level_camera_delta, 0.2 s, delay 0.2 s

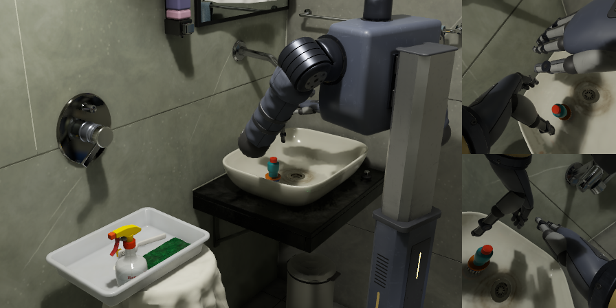R 248 679 1937, -34 90 26, -72 -43 54, 30, tips 62 100 77, 26 141 100, 5 149 107, -17 142 100, -39 120 89. L 156 690 1879, 0 100 2, 45 2 -89, 96, tips 15 12 123, 21 -105 124, 4 -106 125, -12 -107 122, -28 -105 102. Base. Camera 1622, 0 38 93, 100 0 0

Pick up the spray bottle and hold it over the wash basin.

R500500500500500500470t477482517i503474520m501391472r507400485l513427498 Lt500500500i500500500m500501500r499500500l500500500 B500500500
